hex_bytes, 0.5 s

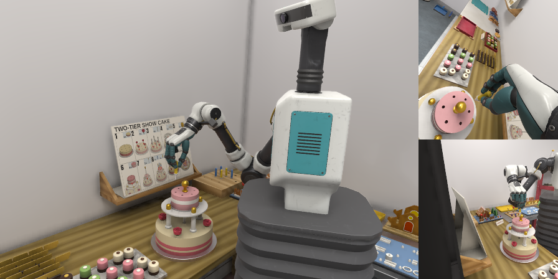R -107 376 1096, -6 100 -7, -83 -9 -54, 3, tips 15 36 124, 23 55 125, 6 54 125, -11 43 56, -22 42 51. Base. Camera 691, 1 25 97, 100 -4 0

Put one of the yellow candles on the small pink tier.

A107EE9528507F8522FFF800800800800800800800800800800800800800800800800800800
